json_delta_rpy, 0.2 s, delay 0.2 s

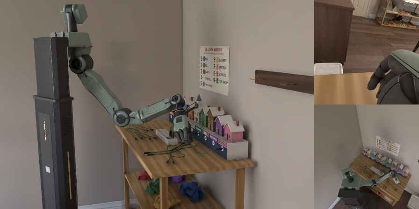R 310 -648 87, 17 -31 -94, -88 -47 -1, 20, tips 22 30 129, 23 83 130, 8 53 89, -14 48 79. Base. Camera -1096 -1793 613, 70 69 -17, 70 -71 -2

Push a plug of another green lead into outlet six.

{"arm": {"position": {"x": -35.3, "y": 26.8, "z": -13.2}, "rotation": {"roll": 0.3, "pitch": 0.5, "yaw": -8.9}}}
